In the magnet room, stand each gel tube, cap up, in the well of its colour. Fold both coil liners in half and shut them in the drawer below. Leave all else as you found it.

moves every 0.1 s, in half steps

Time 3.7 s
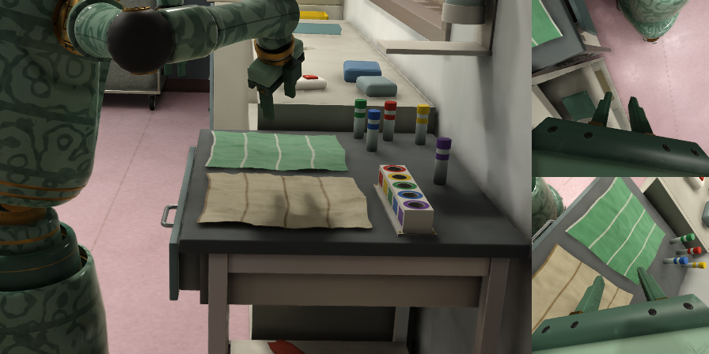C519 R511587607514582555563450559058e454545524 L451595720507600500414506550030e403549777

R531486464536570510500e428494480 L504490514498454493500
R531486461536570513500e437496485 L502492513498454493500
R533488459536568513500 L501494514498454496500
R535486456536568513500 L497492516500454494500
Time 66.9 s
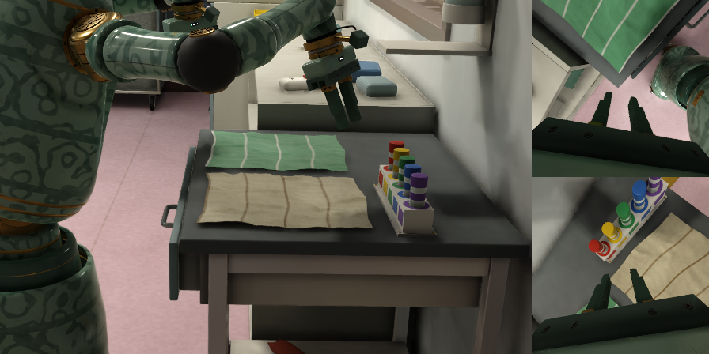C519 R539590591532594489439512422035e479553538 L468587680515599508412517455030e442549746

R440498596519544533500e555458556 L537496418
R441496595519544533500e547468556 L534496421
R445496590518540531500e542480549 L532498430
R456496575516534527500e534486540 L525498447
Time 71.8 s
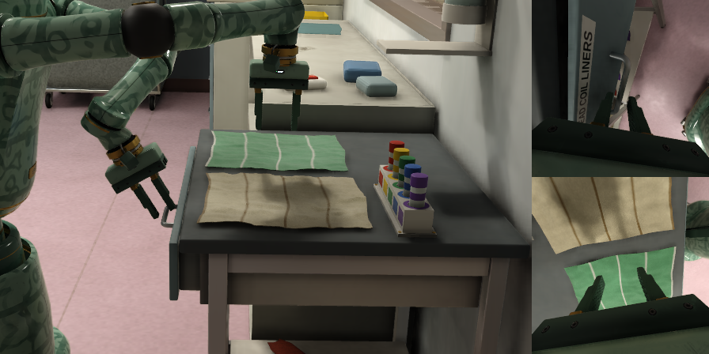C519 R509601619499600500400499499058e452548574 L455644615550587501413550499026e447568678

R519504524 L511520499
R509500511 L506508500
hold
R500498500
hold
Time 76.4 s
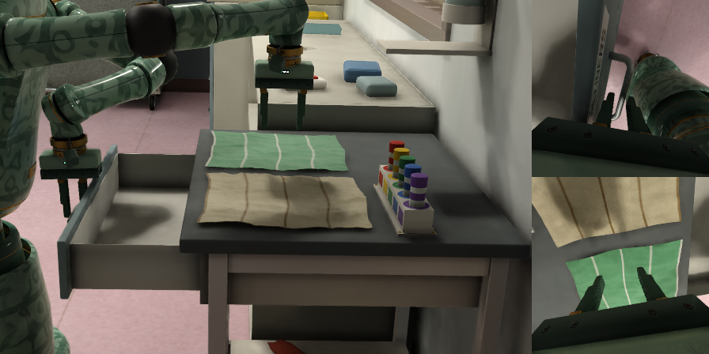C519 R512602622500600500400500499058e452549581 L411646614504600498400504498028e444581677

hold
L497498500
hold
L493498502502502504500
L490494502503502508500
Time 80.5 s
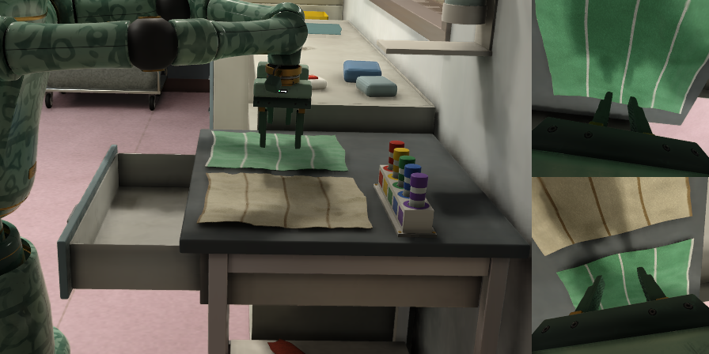C519 R511611622500600500400500504058e453554579 L513612674497600502400496506028e452553709

R498504499 L497504500
R496512499 L494512500
R496522499500498500500 L490522502
R494530498 L489530504500498500500
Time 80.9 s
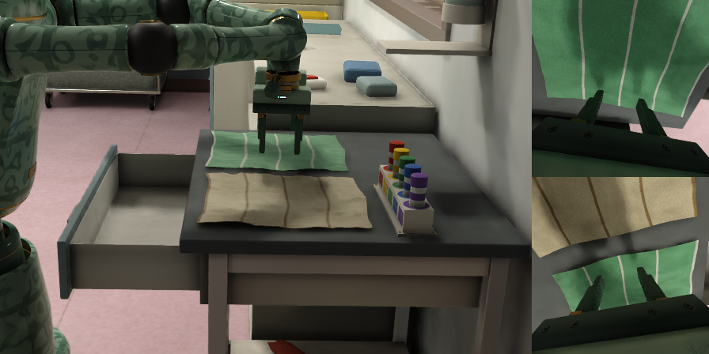C519 R511614622500600500400500504058e453556578 L512615674497600502400496506058e452555711

R491534498500498500500 L488532505
R491530498500498500500 L488530505500498500500
R494520498500498500500 L490522502
R496514499 L494514500500498500500
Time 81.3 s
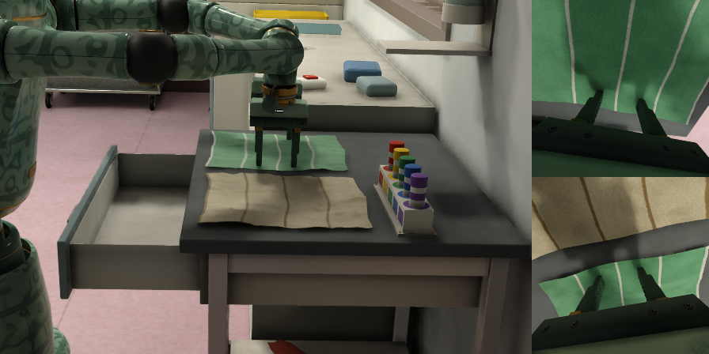C519 R510621621500600500400500502058e453560577 L510620675497600502400497504058e452558714

R498510499
R500508500 L494510500
R500510500 L494508500
hold
R500508500
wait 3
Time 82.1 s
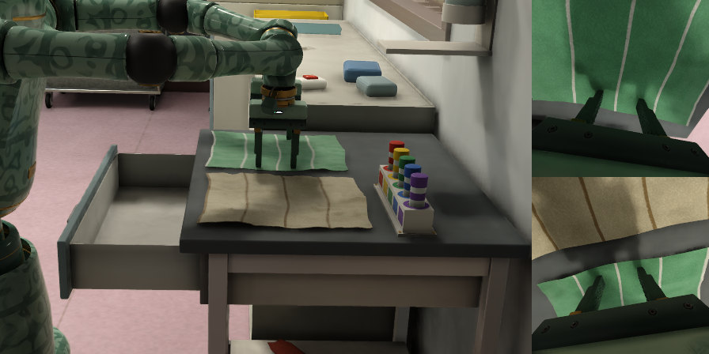C519 R510621621500600500400500502058e453560576 L510620675498600502400498503058e452558715

L497506500499496502500
R500506500 L497506500497494500500
L499506502
hold
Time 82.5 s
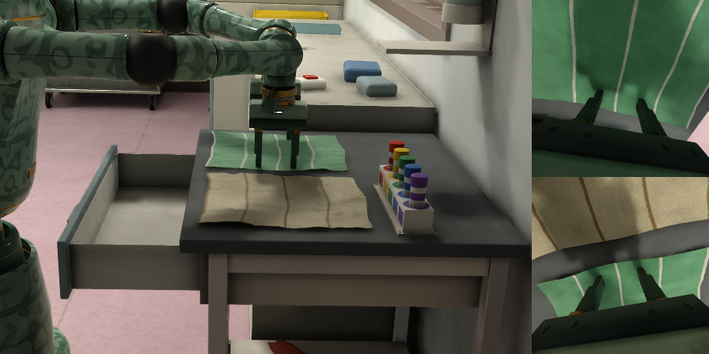C519 R510621621500600500400500502058e453560576 L510621675500600500400500501058e452558716

hold
L499506502500500500497
L499506502500500500509
L499508502500498500500
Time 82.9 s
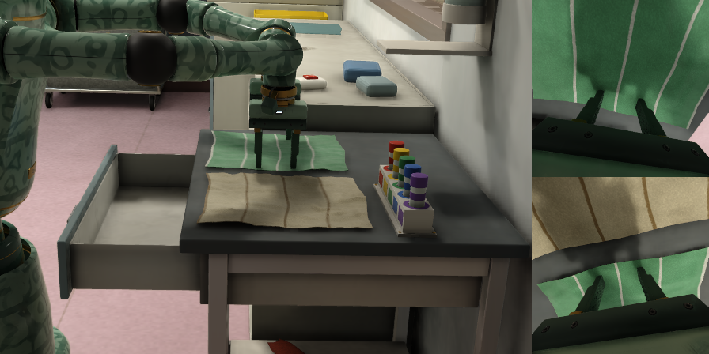C519 R510621621500600500400500502058e453560576 L510621675500600500400500501057e451558717

hold
hold
hold
hold
R500508500502500501490 L499506502500500500490
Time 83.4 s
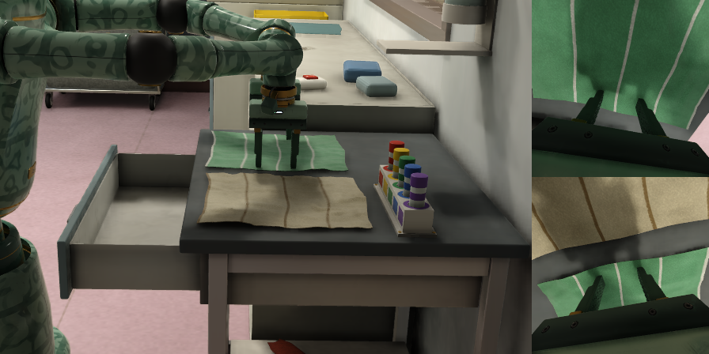C519 R510621621500600500400500502058e453560576 L510621675501600500400501501057e451558717

R500506500502500501490 L499508502500500500490
R500506500500500500490 L502508501500500500490
L502506501502500501490
R500508500 L502506501502500501490
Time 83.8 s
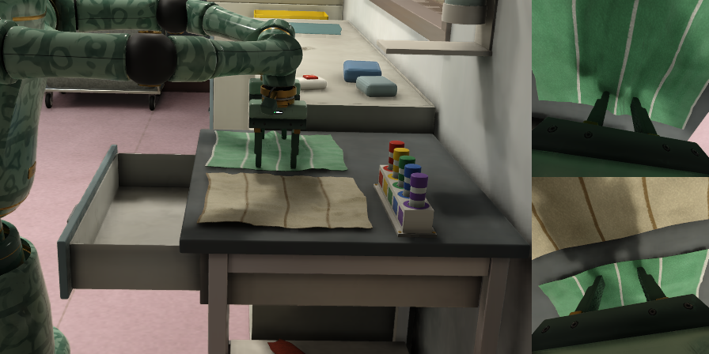C519 R510621621501600500400501502058e453560576 L510621675500600500400500501038e451558717

L502508501500500500490
R500506500500500503490 L499508502500500500490
R500506500500500503490 L499506502500500500490
R499508502500500500490 L502508501500500500491
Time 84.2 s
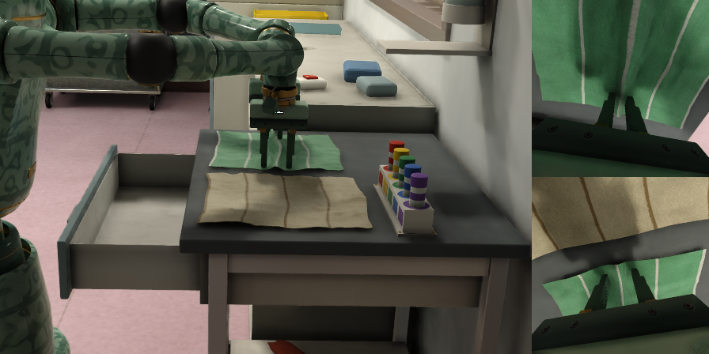C519 R510621621500600500400500502038e453560577 L510621675501600500400501501018e451558717

R497508500500500500490
R497506500502500501490 L500506500502500501497
R500506500500500503490
R500500500500500500490 L500500500500500500505
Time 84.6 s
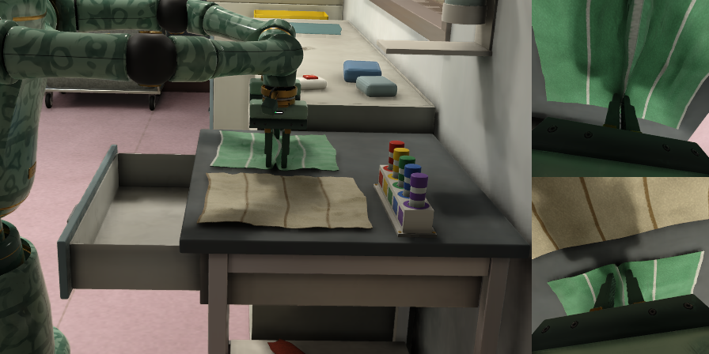C519 R510621621500600500400500502019e453560577 L510621675500600500400500500004e451558716

hold
R500500500500500500497
hold
hold
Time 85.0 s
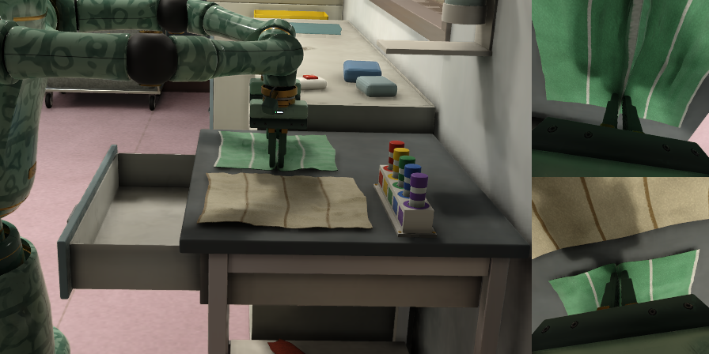C519 R510621621500600500400500502005e453560576 L510621675501600500400501500009e451558717

R498500499500500500494 L500500500500500500495
L500500500500500500495
hold
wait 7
R498498499 L498496499
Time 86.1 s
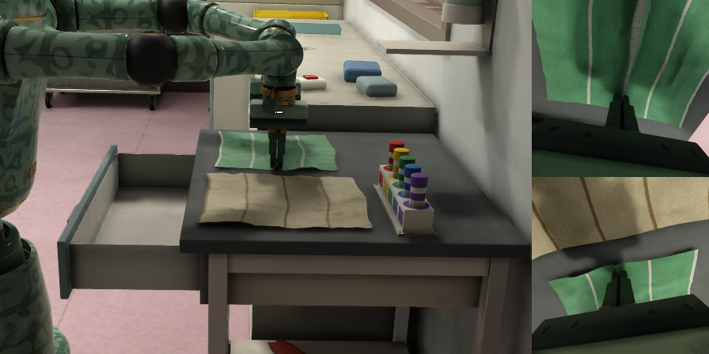C519 R510621621500600500400500502002e453560576 L510620675501600500400501500002e451558717

R498490499 L497490500
R496472499 L497472500
R493450499 L494450500
R487428499 L487426499
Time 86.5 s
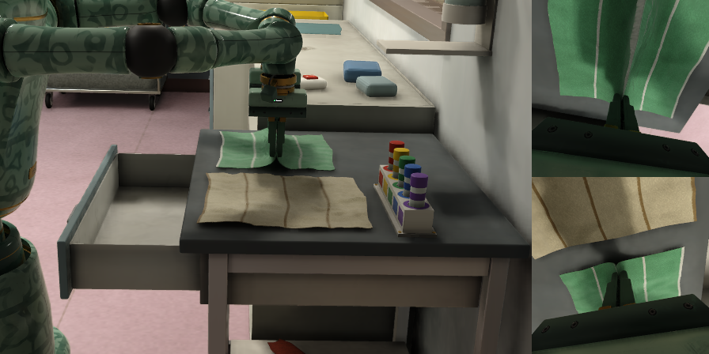C519 R509615621501600500400501502002e453556575 L510615675501600500400501500002e451554717

R480410499 L480410499
R460410494500498500500 L460412494
R440420490 L440422490
R418444485500498503500 L420444486
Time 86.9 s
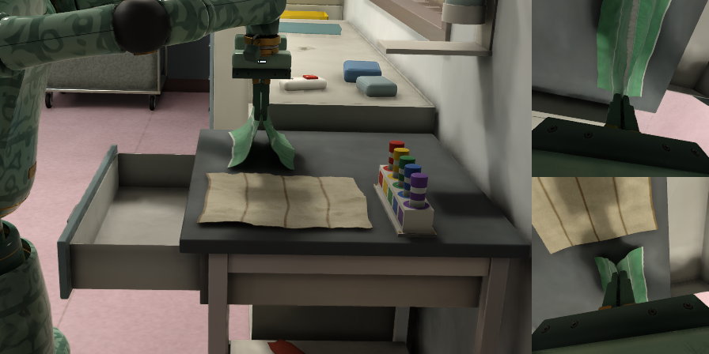C519 R499595619502600500400502501002e450545567 L499594673501600500400501501002e448543723

R402464481 L404464483500498503500
R396478479 L395478480
R392486478 L394486479
R392494481 L392496481
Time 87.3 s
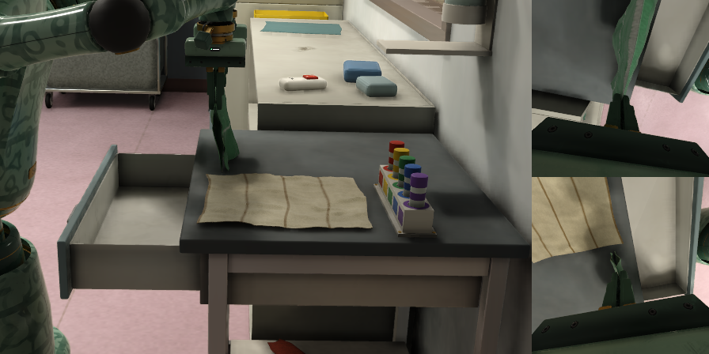C519 R477591615501600501400501501002e445542552 L477590669501600500400501500002e444539732

R391504482499498502500 L391502482
R393516484 L394514485e497522521
R396528486 L396528489e501530517
R402542491499500504500 L402542494
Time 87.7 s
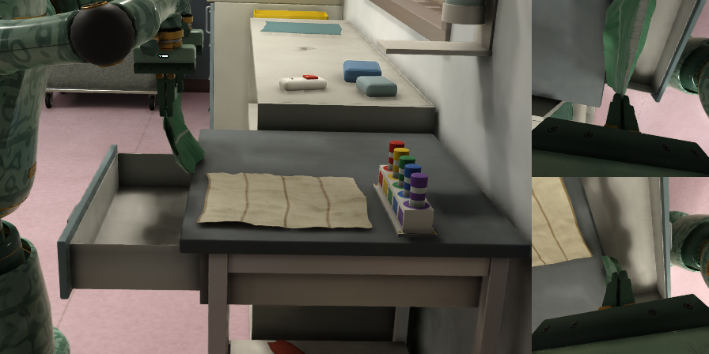C519 R454595612502600501400502500002e440545542 L454594666501600500400501500002e443542737

R408552497 L408552497
R409562498 L409560498
R413566499 L413564499
R429568499 L426568500499500502500
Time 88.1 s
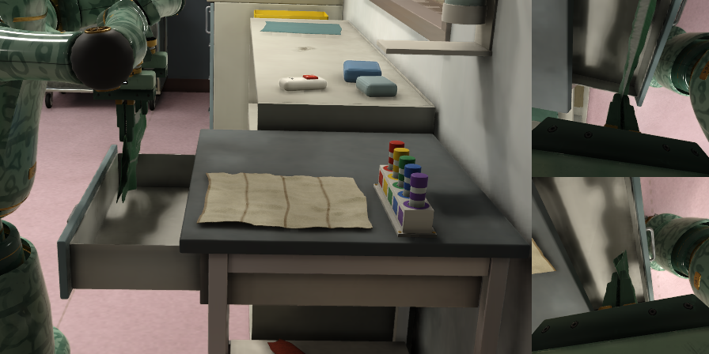C519 R437606612501600500400501500002e440554540 L437606665500600500400500500002e445551737

R448570499 L448570499
R476570500 L476572500
R503566500 L500568500
R526558501 L524558500
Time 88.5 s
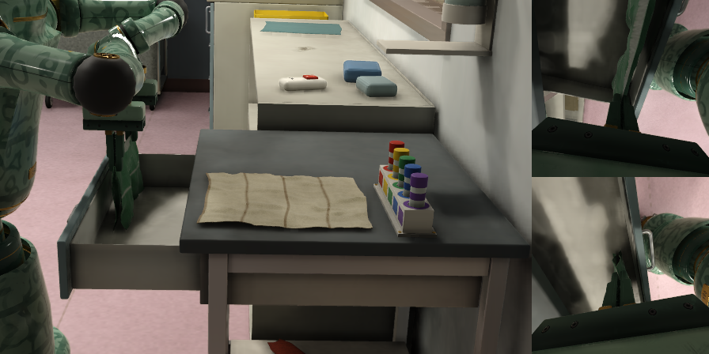C519 R433623612500600500400500500002e440564540 L432622665500600500400500500002e446560736

R541548501 L541548501
R550542501 L550542501
R555540500 L555540500
R555540500 L555542500
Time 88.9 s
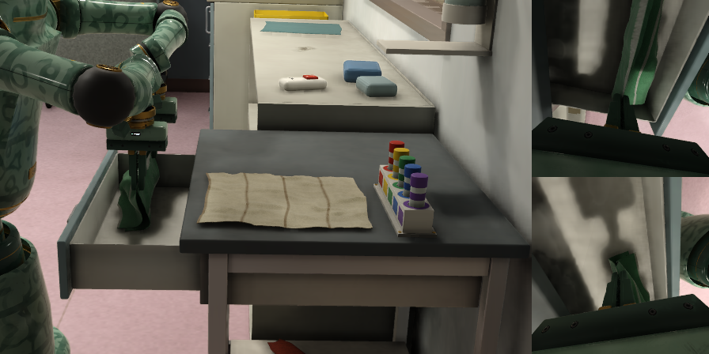C519 R442631612500600500400500500002e440568540 L442630665499600500400499500002e445565737

R551540502 L551540499
R544536501e503510508 L544536501
R537530500 L537532500
R523520501 L524520500
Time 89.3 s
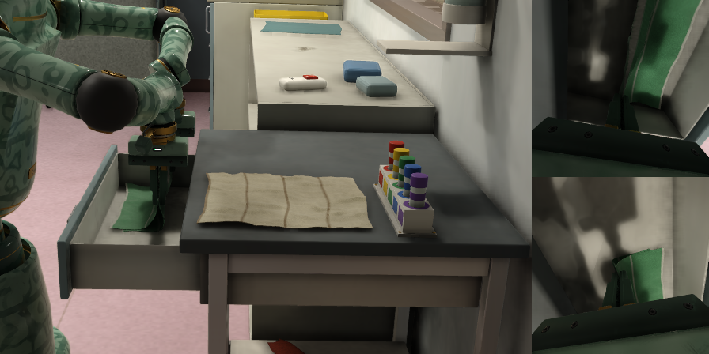C519 R453639612500600500400500500002e440571542 L453639665499600500400499499002e445568736

R510512501 L510512501
R503504500 L503504500
hold
hold
R500500500500500500528 L500500500501500498528
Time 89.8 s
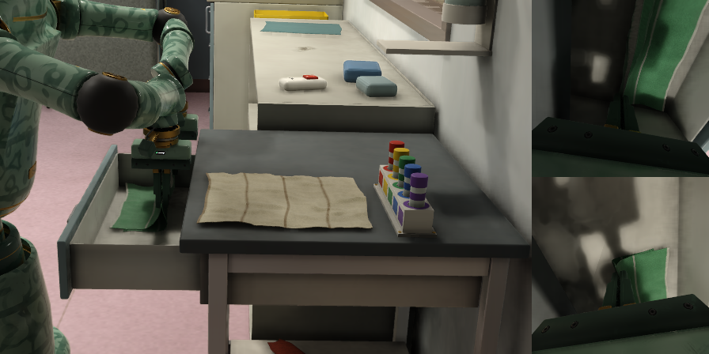C519 R454640612500600500400500499002e441572542 L454640665500600500400500500002e445569735

hold
L500498500500500500500
hold
hold
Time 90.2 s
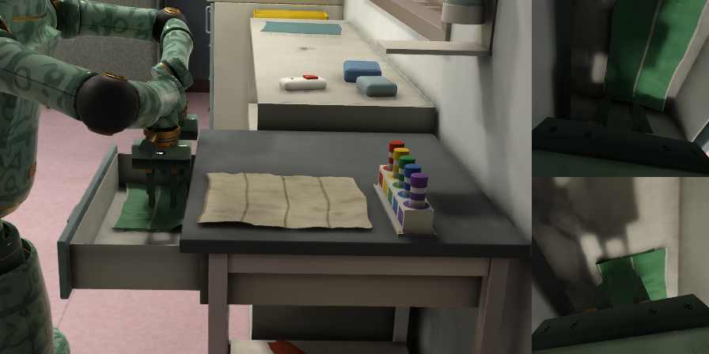C519 R454640612500600500400500499030e441572542 L454640665500600500400500500030e446569735

R497496500 L497496500
R497490500 L497490500
R497474500 L497476500
R496458499 L494458500
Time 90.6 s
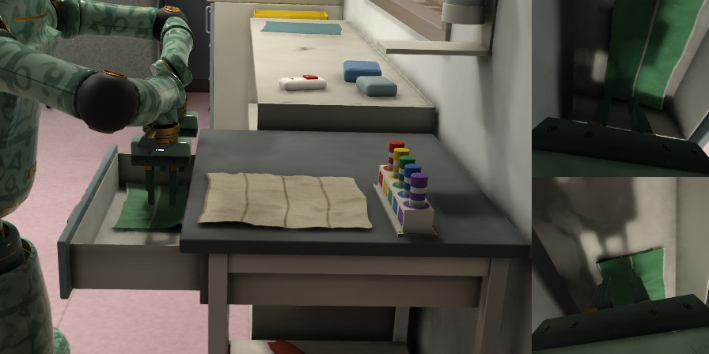C519 R454638612500600500400500500030e441570542 L454637665500600500400500500030e446567735

R493436499 L492436501
R490420499 L493420499
R490414499 L492414501
R490414499 L490414499
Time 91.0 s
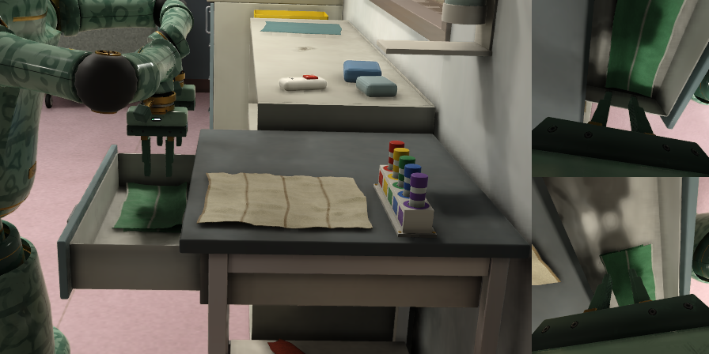C519 R452621612500600500400500500030e440562541 L452621665500600500400500500030e445558737

R493430499 L493430499
R494450500 L494448500
R497472500 L497472500
R497486500 L497486500
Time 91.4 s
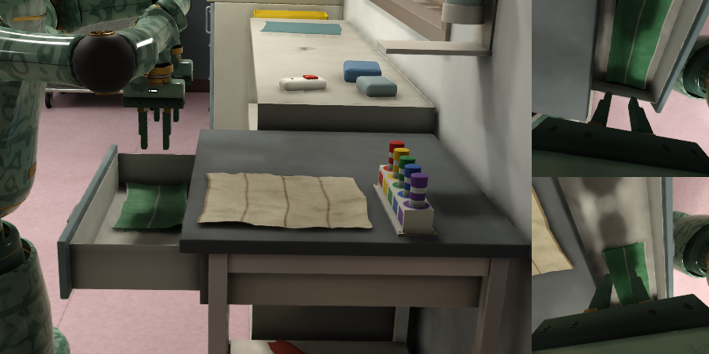C519 R451610612500600500400500500030e440555540 L451609665500600500400500500030e445551737

R500494500 L498494499
hold
hold
hold
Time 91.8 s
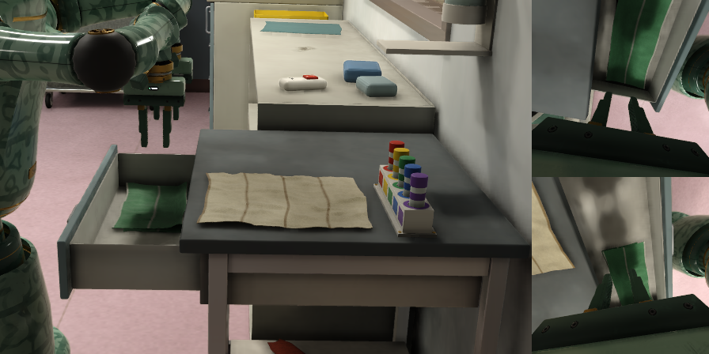C519 R451609612500600500400500500030e440555540 L451608665500600500400500500030e445550737

B500497500
B500489500
B500479500
R498500496 B500468500
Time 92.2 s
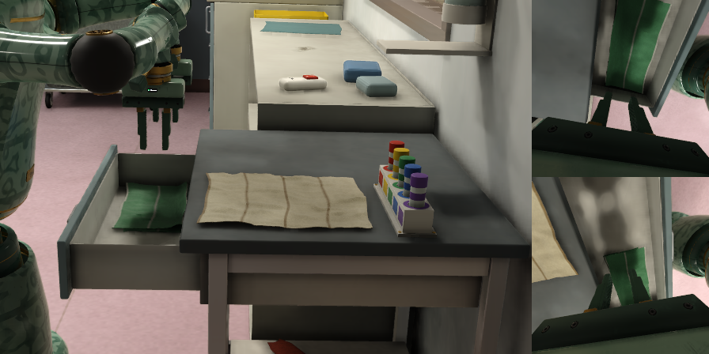C519 R451609608500600500400500500030e440555536 L451609661500600500400500500030e445550732

B499458500
B499450500
L498498499 B499445501
B500442501
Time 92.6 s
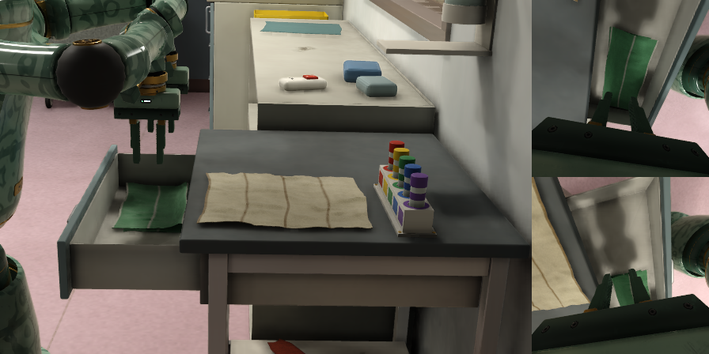C519 R451609583500600500400500499030e440555514 L451608636500600500400500500030e444550711

B500441500
B499442500
B499446500
B499451500
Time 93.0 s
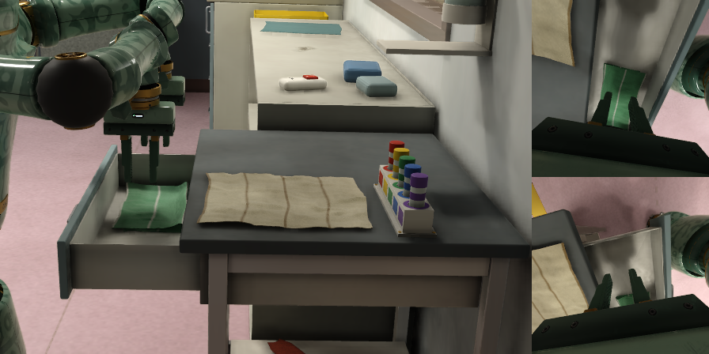C519 R451609558500600500400500500030e440555489 L451608611500600500400500500030e444550686

B500459500
B500468500
B500479500
B500490500
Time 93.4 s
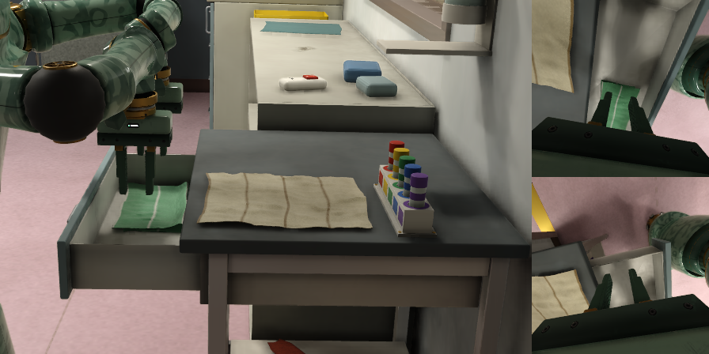C519 R451609546500600500400500499030e440555474 L451608599500600500400500500030e444550671

hold
hold
hold
hold
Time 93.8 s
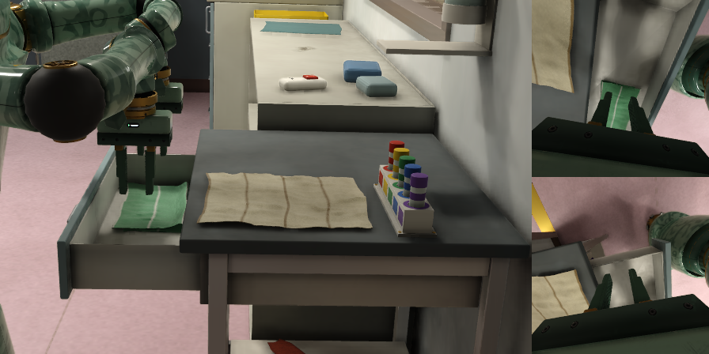C519 R451609546500600500400500499030e440555474 L451608599500600500400500500030e444550671

hold
hold
R502498501500500500528 L503498500500500500528
R507500501 L508500499
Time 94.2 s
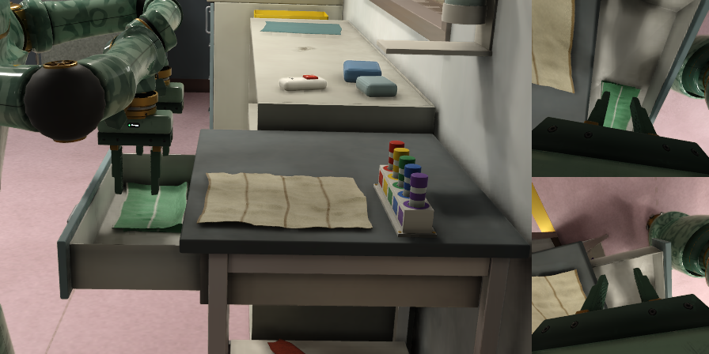C519 R451609546500600500400500499058e440555474 L451608599500600500400500500052e444550671

R521500500 L521500500
R537500500 L537500500
R554500502 L558502500
R572502502500502500500 L575502499500502500500
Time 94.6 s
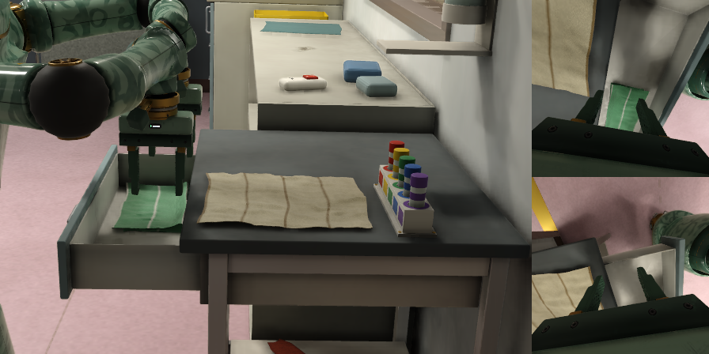C519 R461609546500600500400500500058e441555476 L462609599499600500400499500058e445550669

R587502504 L588502499
R592500503 L595502500
R594500505500502497500 L597502502500502497500
R595502503 L595502500
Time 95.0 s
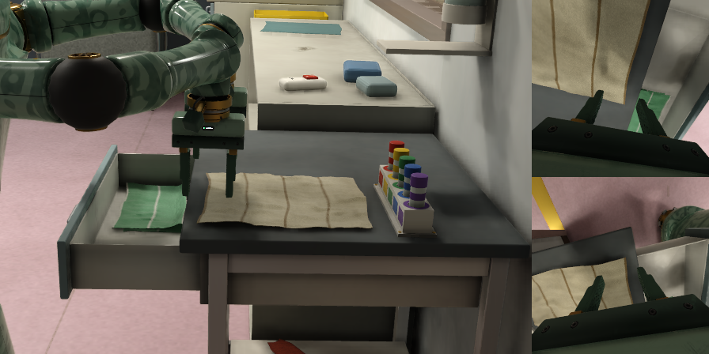C519 R482610547499600500400499501058e445554483 L483610599499600500400499501058e447549663

R595502503501502498500 L598502500
R595502503 L598504500501502498500
R590502504 L591502499
R580502503500502497500 L584500498500502497500
